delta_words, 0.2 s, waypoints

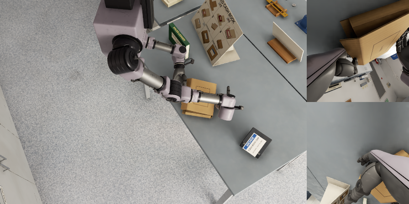R 358 1497 841, 16 10 98, -1 100 -10, 96, tips 15 -13 123, 26 105 124, 5 107 126, -16 107 122, -40 101 104. L 117 1476 874, 15 -36 -92, 14 -91 38, 40, tips 28 -81 97, 29 -135 105, 5 -137 117, -19 -136 106, -44 -122 85. Base. Camera 1581, -4 88 47, 100 5 0

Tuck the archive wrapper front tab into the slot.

R left 2 up 38 near 15 tipaway 1t500500500i500500499m500500500r500501500l500502499 L right 1 up 1 near 1 tipright 1 close 2t495498498i500500500m500499499r500500500l500500500 B500500500
